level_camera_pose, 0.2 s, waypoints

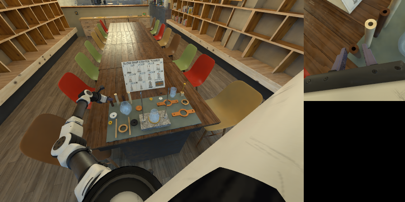R -362 635 641, 32 72 62, 89 1 -46, 40. Base. Head -32 46. Camera 1463, 0 72 69, 100 0 0
R410659410532572562589501454040 B500500500 E500500

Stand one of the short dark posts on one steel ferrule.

R410659410532572562589501454000
